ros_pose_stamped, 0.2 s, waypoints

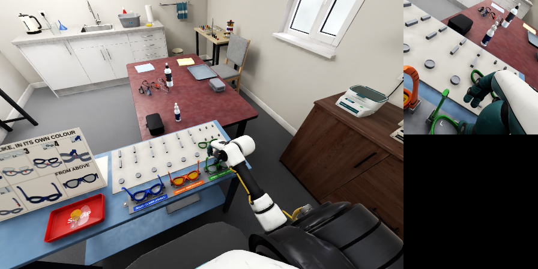R 443 -256 75, 2 20 -98, 100 8 4, 28, tips 15 25 125, 24 69 125, 6 68 125, -10 40 66, -22 39 60. Base. Head -23 47. Camera 63 -35 714, 63 -26 -73, -39 -92 0
pose: {position: {x: 0.4427, y: -0.2557, z: 0.0752}, orientation: {x: -0.673, y: -0.733, z: -0.082, w: 0.059}}
gripper: {position: 0.0284}
thumb: {thumb_x: 0.0150, thumb_y: 0.0253, thumb_z: 0.1245}
index: {index_x: 0.0237, index_y: 0.0689, index_z: 0.1253}
middle: {middle_x: 0.0064, middle_y: 0.0684, middle_z: 0.1253}
ring: {ring_x: -0.0098, ring_y: 0.0403, ring_z: 0.0663}
little: {little_x: -0.0215, little_y: 0.0390, little_z: 0.0600}
base: {forward: 0.0000, left: 0.0000, turn_left: 0.000}
head: {pan: -0.400, tilt: 0.822}

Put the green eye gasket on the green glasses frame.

pose: {position: {x: 0.4673, y: -0.2559, z: 0.0694}, orientation: {x: -0.683, y: -0.723, z: -0.084, w: 0.054}}
gripper: {position: 0.0215}
thumb: {thumb_x: 0.0156, thumb_y: 0.0310, thumb_z: 0.1234}
index: {index_x: 0.0232, index_y: 0.0648, index_z: 0.1248}
middle: {middle_x: 0.0064, middle_y: 0.0644, middle_z: 0.1247}
ring: {ring_x: -0.0098, ring_y: 0.0403, ring_z: 0.0654}
little: {little_x: -0.0214, little_y: 0.0391, little_z: 0.0590}
